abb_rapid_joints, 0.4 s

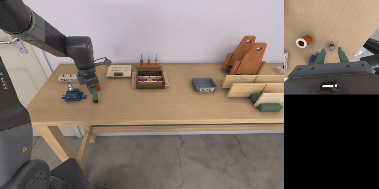R joints 42 30 101 0 48 -120, 327 -322 910, 1 0 -100, -98 20 -1, 42. Torso joints 433. Base. Camera -192 -136 1362, 54 -51 -67, -68 -73 1
MoveAbsJ [41.5,30.3,101.1,0.4,48.1,-120.4], vmax, fine, tool0;
g_MoveTo 41.8;
Set_torso [433.0];
Set_base [0.0,0.0,0.0];

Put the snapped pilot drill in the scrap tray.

MoveAbsJ [36.9,23.2,94.6,0.3,62.1,-120.2], vmax, fine, tool0;
g_MoveTo 23.8;
Set_base [0.1,0.0,0.0];
